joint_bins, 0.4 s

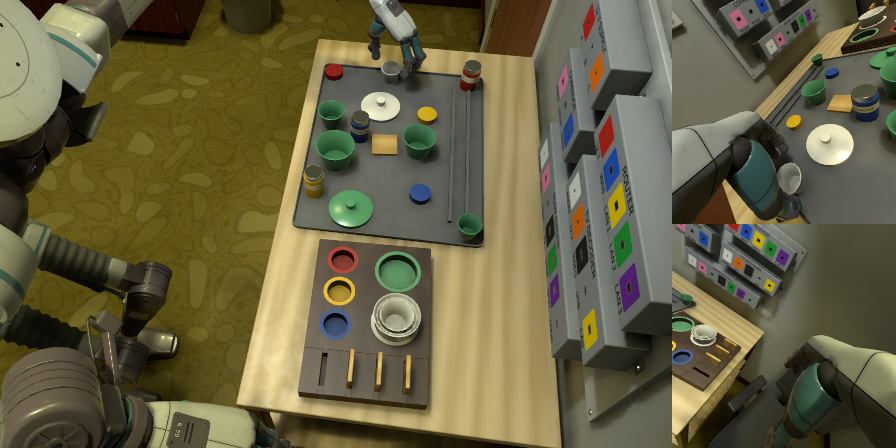R joints 44 104 19 127 -87 74 -138, 576 -395 321, 0 0 -100, 100 0 0, 119, tips 21 -14 152, 30 130 154, 6 130 155. L joints 111 83 -75 88 106 -57 -30, 724 600 68, -1 -1 -100, -86 50 0, 72, tips 21 -12 153, 34 -105 155, 9 -104 155. Torso joints 282. Base. Camera 727 -524 1060, -7 54 -84, 99 12 -1

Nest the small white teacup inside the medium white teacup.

128 128 128 128 128 128 128 255 128 128 128 128 128 128 128 128 128 125 128 127 128 129 132 127 136 128 124 128 128 132 128 128 132 128 128 128 128 128
